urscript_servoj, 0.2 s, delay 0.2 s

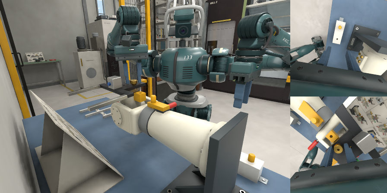R joints 112 8 -86 59 -74 106 -167, 518 -28 300, 0 1 -100, 66 -75 -1, 33. L joints 103 59 -80 97 100 -110 113, 446 317 243, 0 -1 -100, 95 -31 0, 44. Torso joints 284. Base. Camera 969 290 417, -81 -49 -32, -50 86 -4
servoj([1.9539, 0.1366, -1.5020, 1.0336, -1.2875, 1.8553, -2.9101]) # right
rq_move(179) # right
servoj([1.8048, 1.0340, -1.3954, 1.7000, 1.7509, -1.9201, 1.9642]) # left
rq_move(153) # left
set_torso([0.284])
set_base([0.000, 0.000, 0.0000])

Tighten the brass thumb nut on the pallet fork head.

servoj([1.9640, 0.1379, -1.5203, 1.0359, -1.2712, 1.8446, -2.7409]) # right
rq_move(207) # right
set_base([0.000, 0.000, 0.0001])
